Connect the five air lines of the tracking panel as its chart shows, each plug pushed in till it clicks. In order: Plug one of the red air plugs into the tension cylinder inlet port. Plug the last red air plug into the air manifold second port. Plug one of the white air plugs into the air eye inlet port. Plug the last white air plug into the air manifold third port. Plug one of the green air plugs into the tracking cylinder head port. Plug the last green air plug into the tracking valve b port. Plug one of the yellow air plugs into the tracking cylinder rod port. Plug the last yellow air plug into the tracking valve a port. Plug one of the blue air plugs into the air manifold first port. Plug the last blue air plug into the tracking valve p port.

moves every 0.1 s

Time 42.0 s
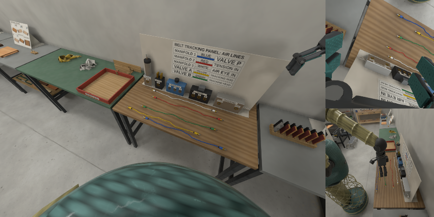C549 R627563344499600500404499527112e553451267 E515550

hold
B500500503
B499500510
B498500521
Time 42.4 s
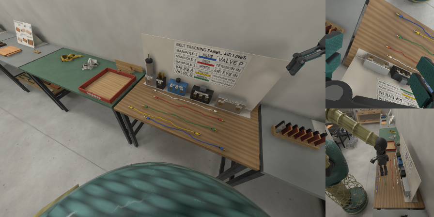C549 R627563344499600500404499527112e553451266 E515550

R498500501 B497500531
B495500541
R498499501 B494500550
B494500558
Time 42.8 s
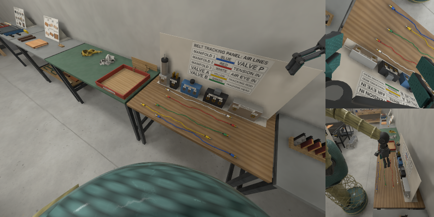C549 R627563345499600500404499527112e554451266 E515550

B494500565
R499500501 B493500571
B492499575
R498500500 B491499578
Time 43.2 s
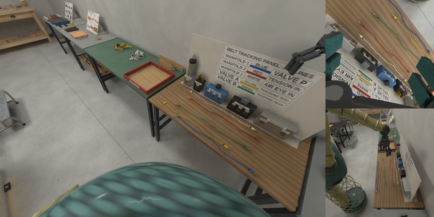C549 R626563345499600500404499527112e554451265 E515550

B491499579
B492499580
B492499579
B492499576
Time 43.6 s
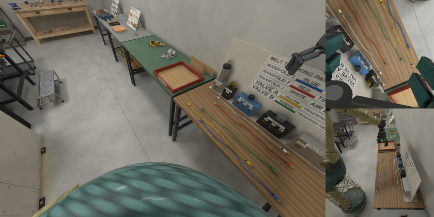C549 R626563345499600500404499527112e554451265 E515550

B492499571
B493499566
R500499499 B494500560
R501500500 B495500552
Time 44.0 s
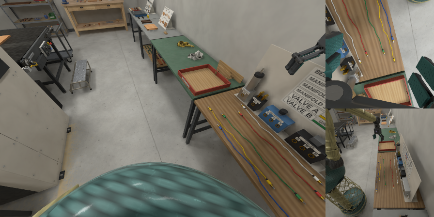C549 R626563345499600500404499527112e554451266 E515550

B495500544
R501500499 B496500535
R500499498 B498500525
B499500515
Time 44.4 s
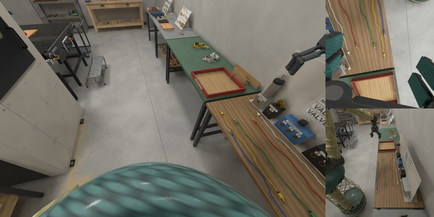C549 R627563345499600500404499527112e554451267 E515550

R502500499 B501500505
B507500500
B516500500
B525500500
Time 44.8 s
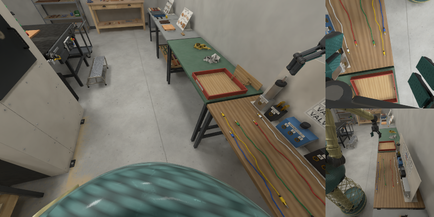C549 R627562344499600500404499527112e553451266 E515550

R499502505 B535500501
B543500501
B550500501
B556500502
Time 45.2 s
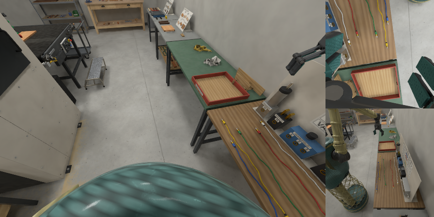C549 R627563345499600500404499527112e553451267 E515550

B561500502
B564500502
B566500502
B566500502
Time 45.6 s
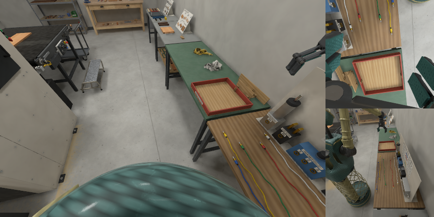C549 R627563344499600500404499527112e553451266 E515550

B565500502
B563500502
B559500502
B553500502
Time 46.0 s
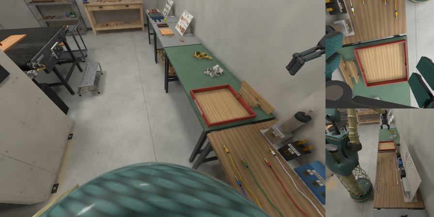C550 R627563344499600500404499527112e552451263 E515550

B546500501
B538500501
B530500501
B521500501
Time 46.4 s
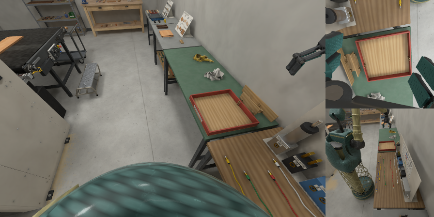C549 R627563344499600500404499527112e553451265 E515550

B511500500
B503500497
B499500491
B498500483
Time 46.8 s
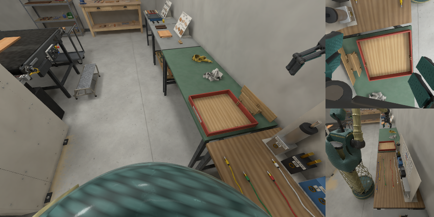C549 R627563344499600500404499527112e553451267 E515550

B498500474
R501501500 B497500466
R501500498 B497500459
B497500452
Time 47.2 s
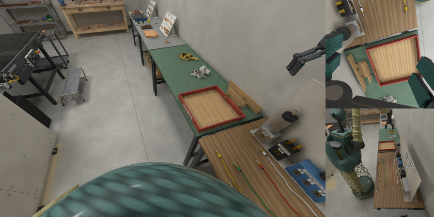C549 R627563344499600500404499527112e553451268 E515550

B496500445
R500500500 B496500438
B496500433
B495500429
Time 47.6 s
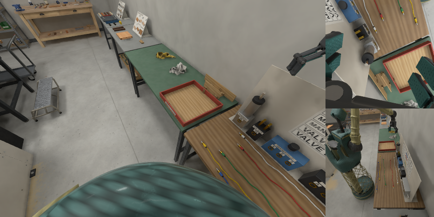C549 R627563344499600500404499527112e552451268 E515550

R500499499 B495500425
B495500421
B495500419
B495500418
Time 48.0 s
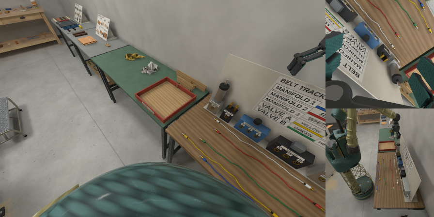C549 R627563344499600500404499527112e552451268 E515550

R500500499 B495500417
B495500417
B495500418
B494500420
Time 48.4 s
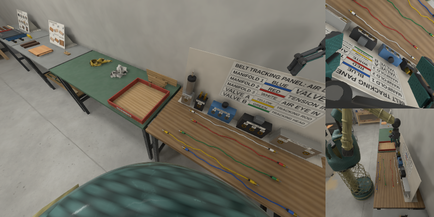C549 R628563344499600500404499527112e552450268 E515550

B495500423
R498499500 B495500427
B495500432
B496500437
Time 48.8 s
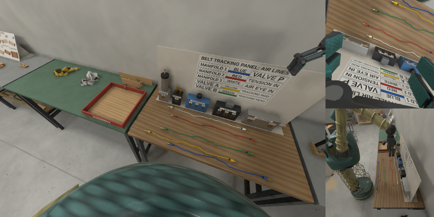C549 R627563344499600500404499527112e554450266 E515550

B497500442
R499500501 B497500449
B497500457
B497500464
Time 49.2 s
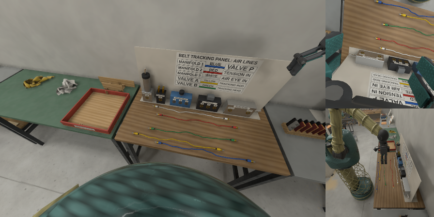C549 R627563344499600500404499527112e553451267 E515550

R498499501 B498500472
B499500481
R499500502 B499500489
R498500502
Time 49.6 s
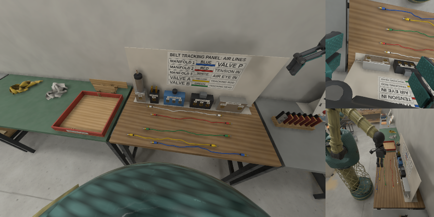C549 R627563344499600500404499527112e553451266 E515550

hold
hold
R500500500
hold
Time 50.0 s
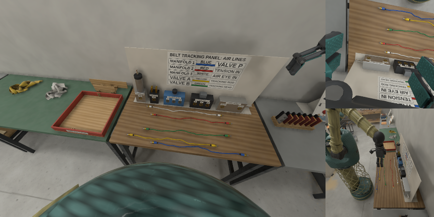C549 R627563344499600500404499527112e553451266 E515550

hold
hold
E499500
E486503
E462507
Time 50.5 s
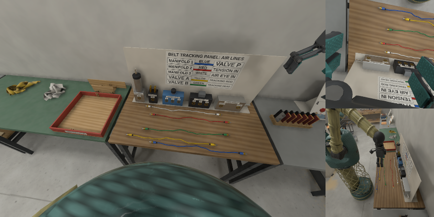C550 R624563348499600500403499524112e552451268 E514550

E438512
E431513
E446510
hold
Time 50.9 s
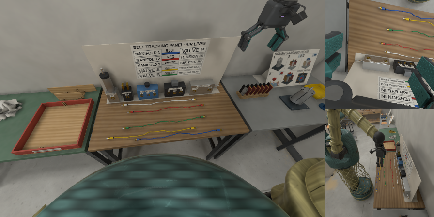C553 R590562378499600500400499499112e541450282 E499553

hold
hold
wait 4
R499500500
R498503500499500500500
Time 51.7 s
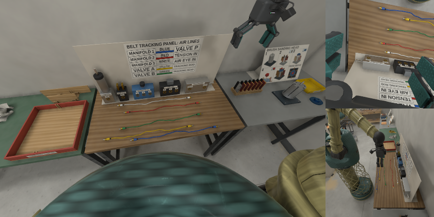C553 R586562380499600500400499496112e540450283 E497553

R495507500498499500500e502502505
R492512500496499500500e504502508
R490517500495499499500e505504511
R487521500494498499500e506505514
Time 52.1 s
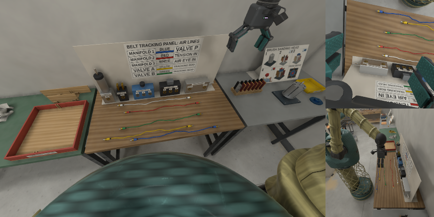C553 R583566380499600495400499495112e541451287 E497553

R484525499493497499500e507506517
R482528499492497499500e508508520
R480531498491497499500e509510522
R478534496490497498500e511511525
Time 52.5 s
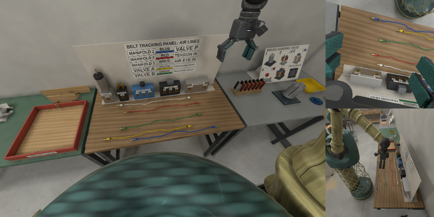C553 R575579380502598482400500490112e544454295 E497553

R476536495489496498500e512512527
R474538494489495498500e513515529
R472539493490495497500e514517529
R471539491490494497500e515518530
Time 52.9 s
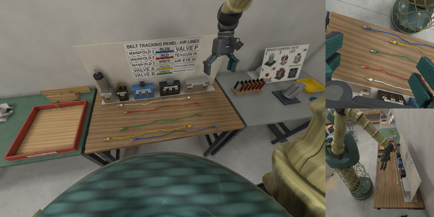C553 R566593377507595468401502484112e549460307 E497553

R470539490490494497500e515520532
R469539489491494497500e517523533
R469538489492493497500e518525533
R468536489493492497500e518527532
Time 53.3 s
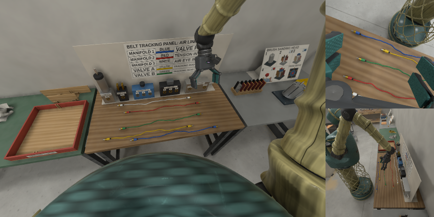C553 R551612372517588455404505473112e556470321 E497553

R467534488494492497500e519529532
R466533488496492497500e520531531
R466531489497493498500e520533531
R466529491499493499500e520535529
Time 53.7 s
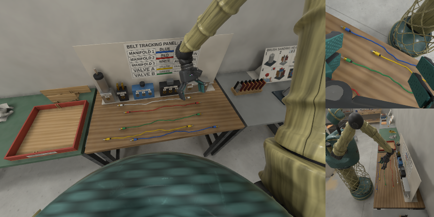C553 R537627368527583451408507461112e563484335 E497553

R465526492500493500500e521536527
R465523493502494500500e522537526
R466520495504496501500e522537524
R466517496505496502500e522537521
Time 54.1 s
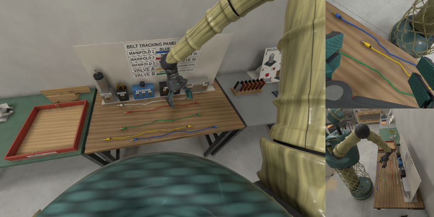C553 R522637365532584456413509452112e571499347 E497553

R466515498506497503500e522538519
R468512500507499504500e522538517
R469508502507500505500e522537515
R470506504508501505500e521537513
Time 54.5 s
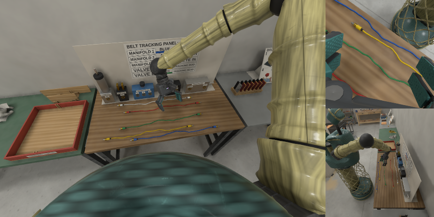C553 R509642365531588465414510451112e579516354 E497553

R472503506509502506500e521537511
R474501507509503506500e521535509
R477499509509505506500e520533507
R480498511509506506500e519531505
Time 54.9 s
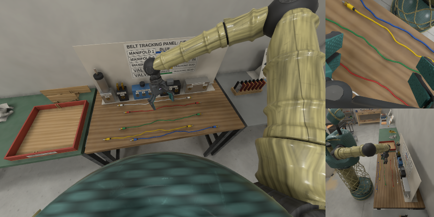C553 R496643369521595477411509456112e587531359 E497553

R482496512509506506500e517530504
R484495512508506506500e517529503
R486494512507506506500e515526502
R489494512507507506500e513524501
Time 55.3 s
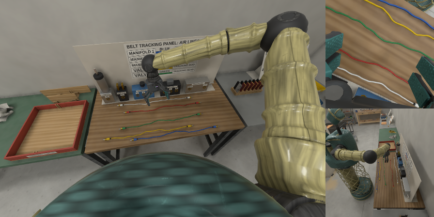C553 R490641373513598486407507464112e594543360 E497553

R491494511507507505500e513521500
R493494511506506505500e513519499
R495494511505505504500e511517499
R496495509504505503500e509513499
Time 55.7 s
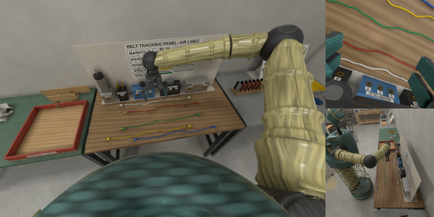C553 R486638379504600495403503475112e598552360 E497553

R497495507504504503500e507511499
R498496506503503502500e507509499
R499497504502503501500e505505499
R499499502501502501500e501504500
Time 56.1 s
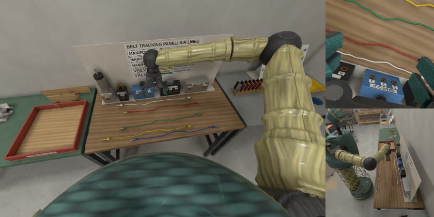C553 R485636382501600500402500481112e601555360 E497553

hold
hold
hold
hold
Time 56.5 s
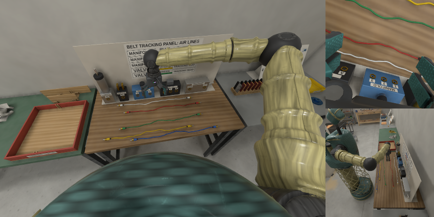C553 R485636382500600500402500481112e601556360 E497553

R493505500500494500497
R486512501500488500491
R479519502500483500500e479512509
R475523503500479500493e476515510
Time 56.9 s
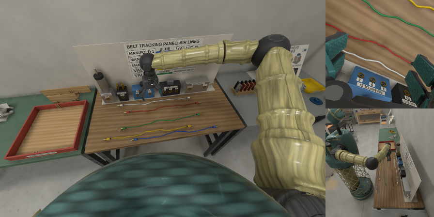C553 R478642383500600499408500462101e596559362 E497553

R473525503501476500500e471517511
R472525503501475500493e471517510
R471525502500476500500e470516509
R471526502500476500493e470515508
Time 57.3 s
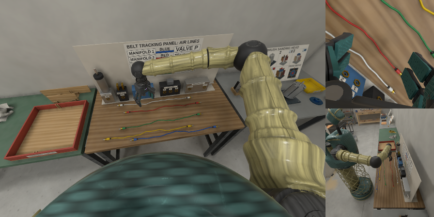C553 R468652384500600499424500434091e583566367 E497553

R472525503501476500500e471515507
R472526502501476500494e472517507
R472525503501475501500
R472526503500475501493
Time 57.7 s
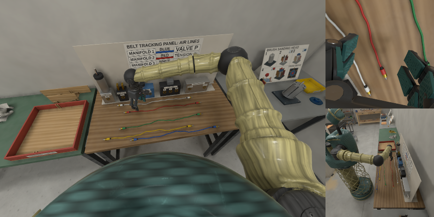C553 R456663385500600500454500411079e570573369 E497553

R471523504501476500500e470516503
R470525502501476500500e469519502
R469524502500477500500e468517501
R469522503500478500500e467514500
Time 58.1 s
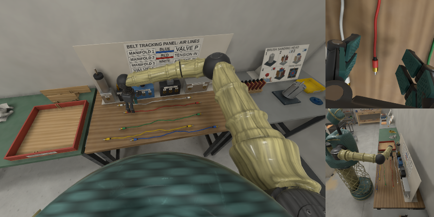C553 R441675387501600499492499400072e556580370 E497553

R474518502501482500500e474514499
R481512502501487501500e482509499
R491506500e490504500
R497501500501498501500e498501500
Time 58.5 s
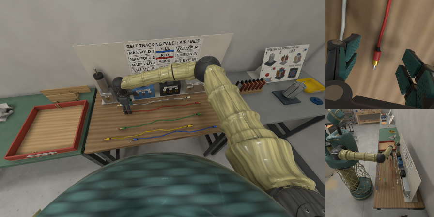C553 R434679387500600500508500400072e547583370 E497553

hold
R500500500500500500500
hold
R500501500500500500460
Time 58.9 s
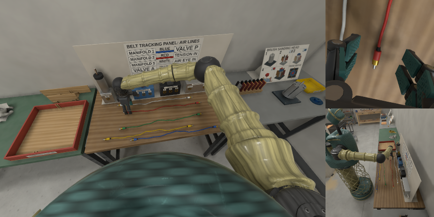C553 R434679388500600500509500400072e547584370 E497553

R500510500500497500460
R499520501500494500460
R499524501500494500467e496515498
R499522501e497515498
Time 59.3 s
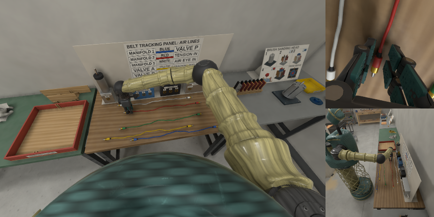C553 R434686388500600500515500401025e546588370 E497553

R500514499e497509499
Re498502500
R500502500
R500502500500500500475
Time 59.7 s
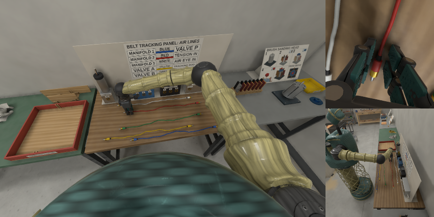C553 R434689388500600500516500401023e545590369 E497553

hold
hold
hold
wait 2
R494492500499505500500
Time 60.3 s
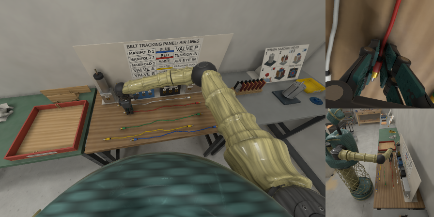C553 R434690388500600500516500401013e545590369 E497553

R488482500498511500500e492496500
R482474500496517499500e486493500
R479473500494521500500e484493500
R478476500494523501500e487497499
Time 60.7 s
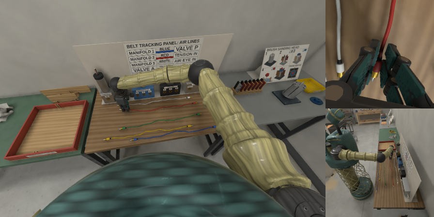C553 R428681388500600495497495400013e540587369 E497553

R479483500494523501500e488502498
R480489500494523502500e490504498
R480492500494523503500e493507498
R481494500494523503500
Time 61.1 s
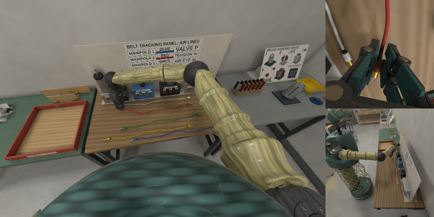C553 R419675388495599487463486408013e535589369 E497553

R481497500495524503500
R481498500495524504500e496507499
R481499500496523505500e499509499
R482499500496523505500e502510498
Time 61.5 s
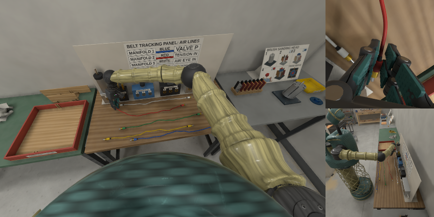C553 R410673388483597482431476431013e533591368 E497553

R481499501496523506500e500507499
R481501502497523506500e501507499
R481503503497523506500e499509499
R481505507498523506500e499509498
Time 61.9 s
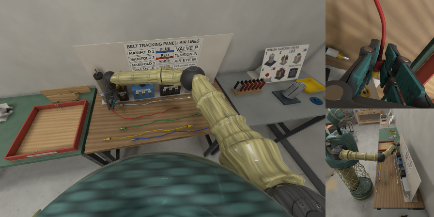C553 R401674389470594486415467460013e533595367 E497553

R482509510498522506500
R485511512499517505500
R489511512500512504500
R495508508501507502500
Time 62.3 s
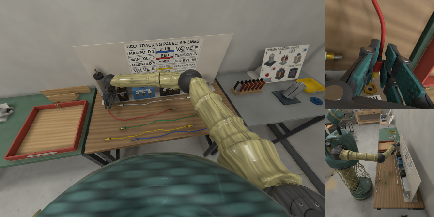C553 R395678394461592492410460484013e530598366 E497553

hold
hold
hold
R499497500
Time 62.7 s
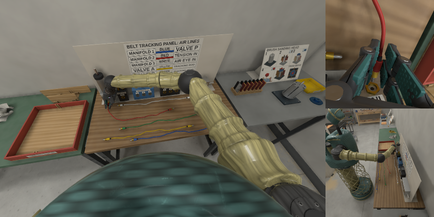C553 R395679395460591494410460486013e530598366 E497553

R498495500
hold
hold
hold
